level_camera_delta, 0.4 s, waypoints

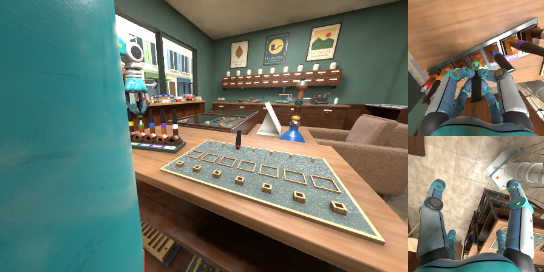R 382 -63 -209, -1 100 0, -53 -1 85, 126, tips 0 -73 123, 72 0 123, 0 72 123, -72 0 123. L -274 62 580, 1 100 0, 100 -1 9, 14, tips 0 14 122, 13 0 123, 0 -13 123, -14 0 122. Base. Head 58 16. Camera 1065, 0 28 96, 100 0 0

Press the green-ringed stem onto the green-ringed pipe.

L500511500500500500486t500490495i488499494m500516492r512499494 B500500500
